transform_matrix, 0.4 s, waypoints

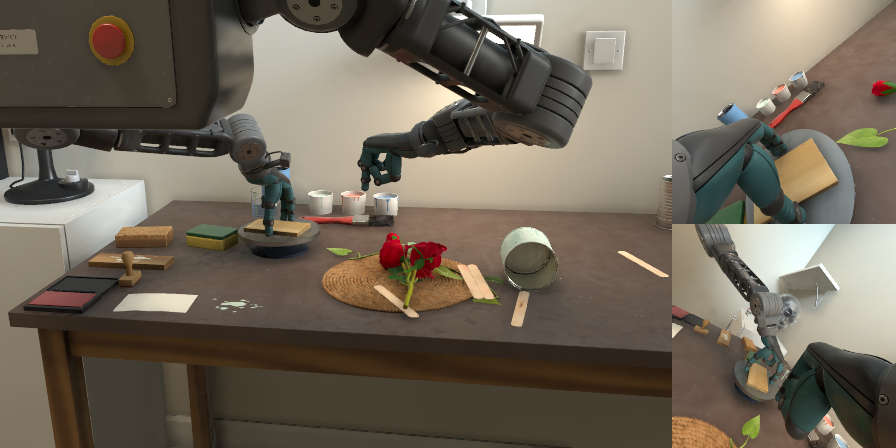R 568 -227 159, 20 40 -89, 39 80 45, 0, tips 21 44 80, 18 47 124, 6 43 75, -10 40 66. L 635 -33 59, 1 -1 -100, -99 15 -1, 81, tips 14 1 124, 24 -94 126, 6 -94 125, -10 -40 66. Base. Camera -791 -404 502, 94 17 -29, 17 -99 -2
right matrix: -0.897 0.393 0.202 0.568 0.442 0.801 0.403 -0.227 -0.004 0.451 -0.892 0.159; gripper: 0.000; thumb: 0.021 0.044 0.080; index: 0.018 0.047 0.124; middle: 0.006 0.043 0.075; ring: -0.010 0.040 0.066
left matrix: -0.150 -0.989 0.013 0.635 -0.989 0.150 -0.006 -0.033 0.004 -0.014 -1.000 0.059; gripper: 0.081; thumb: 0.014 0.001 0.124; index: 0.024 -0.094 0.126; middle: 0.006 -0.094 0.125; ring: -0.010 -0.040 0.066
base: 0.000 0.000 0.000

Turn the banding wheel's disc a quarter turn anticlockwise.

right matrix: -0.897 0.393 0.202 0.570 0.442 0.801 0.403 -0.206 -0.004 0.451 -0.892 0.154; index: 0.017 0.048 0.124
left matrix: -0.146 -0.989 0.015 0.629 -0.989 0.146 -0.006 -0.029 0.004 -0.016 -1.000 0.084; gripper: 0.083; thumb: 0.015 0.002 0.124; index: 0.024 -0.096 0.126; middle: 0.006 -0.096 0.125; ring: -0.010 -0.040 0.065
